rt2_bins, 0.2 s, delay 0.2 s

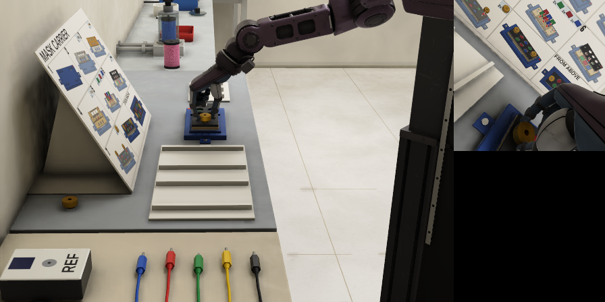R 98 -527 48, 0 0 -100, 71 -71 0, 10, tips 6 23 105, 18 54 106, 5 37 61, -8 35 55, -18 33 50. Base. Camera 1046 426 522, -67 -63 -38, -69 73 1

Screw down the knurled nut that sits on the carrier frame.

0 128 128 128 128 128 128 221 127 118 130 126 138 131 128 128 128 128 128 128 128 128 128 128 128 128
